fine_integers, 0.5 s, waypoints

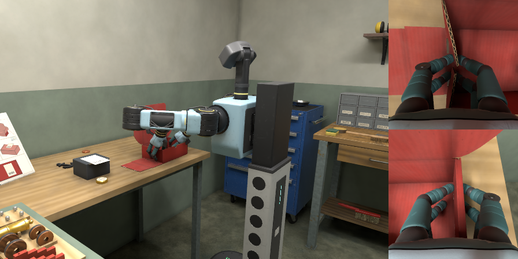R 516 -86 32, 71 -1 -70, 2 -100 2, 7, tips 19 -5 130, 19 18 130, -19 18 130, -19 -21 130. L 478 102 24, 36 -5 -93, 4 -100 6, 0, tips 18 10 130, 19 -5 130, -19 -10 127, -19 4 127. Base. Camera -563 1151 508, 58 -78 -22, -80 -60 2
51618,-8610,3170,28815,359,12106,681,1876,-490,12969,1857,1812,13022,-1857,1822,13040,-1857,-2061,13020,47832,10200,2388,30322,738,5644,0,1804,961,13008,1857,-525,12972,-1857,-990,12727,-1857,409,12678,0,0,0

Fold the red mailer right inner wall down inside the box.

51852,-9013,1881,28777,540,12809,21,1865,-331,12875,1857,1327,12919,-1857,1314,12947,-1857,-2049,13026,48014,10231,1939,30377,748,5560,0,1780,389,12813,1857,353,12569,-1857,324,12098,-1857,-792,12050,2,-10,-2
